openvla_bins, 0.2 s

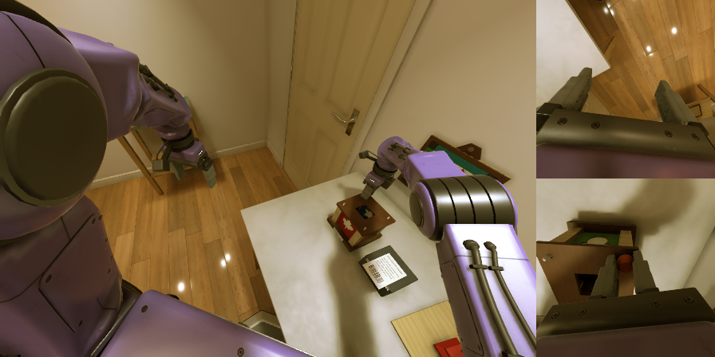R 391 59 704, 0 68 74, 80 -44 41, 24. L -210 -1 523, 0 68 74, -95 -22 20, 94. Base. Camera 713, 0 -68 -74

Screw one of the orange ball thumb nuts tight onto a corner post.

128 128 128 128 128 130 37 128 128 128 128 128 128 255 128 128 128
